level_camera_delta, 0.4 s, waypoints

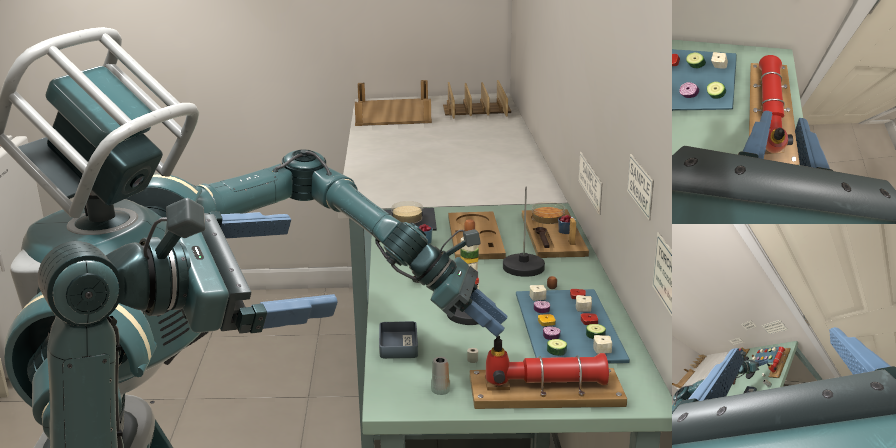R -56 348 751, 88 17 45, 37 34 -86, 110. L 238 730 1296, 73 65 -22, -30 1 -96, 31. Base. Camera 1754, -2 38 93, 100 6 0

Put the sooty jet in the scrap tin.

L500531500500500500500 B500500500
